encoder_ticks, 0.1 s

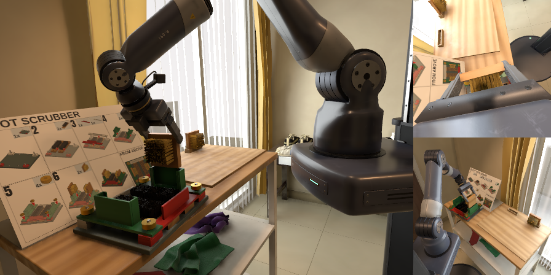R joints -3 49 76 147 -80 134, 507 -99 181, -31 -55 -78, -88 48 1, 89. Torso joints 536. Base. Camera 417 587 314, -4 -98 -20, -100 5 -6
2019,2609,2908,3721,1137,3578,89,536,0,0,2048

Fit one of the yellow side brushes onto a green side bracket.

2018,2615,2908,3720,1141,3582,80,536,0,0,2048
